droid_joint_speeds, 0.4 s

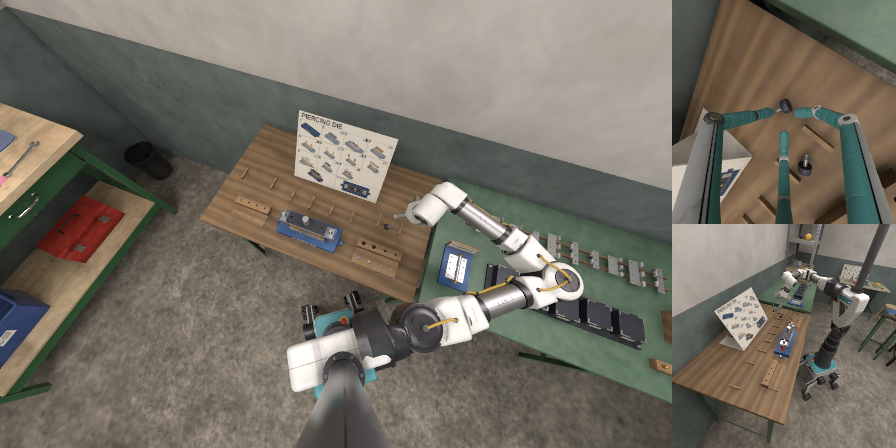R joints 100 94 -90 127 -110 81 68, 447 -428 50, 36 -19 -92, -76 52 -40, 36, tips 0 -25 199, 21 13 200, -21 12 199. Torso joints 261. Base. Camera 132 -26 940, 36 -9 -93, -26 -97 -1

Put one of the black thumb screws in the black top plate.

[-0.01, 0.01, 0.00, -0.01, 0.00, -0.01, -0.02, 0.79, 0.000, 0.000, 0.000, 0.000, 0.000, 0.000, 0.000, 0.000, 0.000, 0.000, 0.000, 0.000, 0.000]
